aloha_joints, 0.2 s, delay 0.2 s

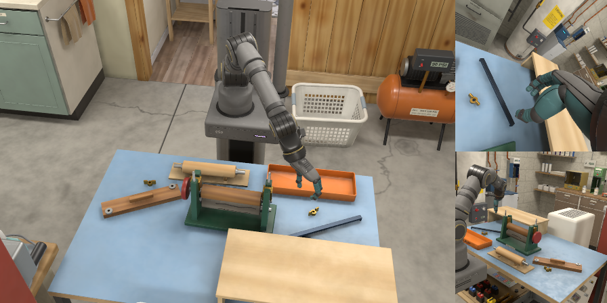R joints -10 35 20 77 7 38 -32, 549 283 1035, -1 -1 -100, 63 78 -2, 40, tips 13 13 104, 20 66 106, 6 66 105. Torso joints 578. Base. Camera 1471 199 2024, -72 -12 -68, -16 99 0
[-0.176, 0.608, 0.357, 1.336, 0.121, 0.661, -0.551, 0.50, 0.013, 0.013, 0.104, 0.020, 0.066, 0.106, 0.006, 0.066, 0.105, 0.578, 0.000, 0.000, 0.000]

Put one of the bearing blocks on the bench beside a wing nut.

[0.162, 0.684, 0.581, 1.099, 0.242, 1.175, -1.210, 0.50, 0.013, 0.013, 0.104, 0.020, 0.065, 0.106, 0.006, 0.066, 0.105, 0.578, 0.000, 0.000, 0.000]
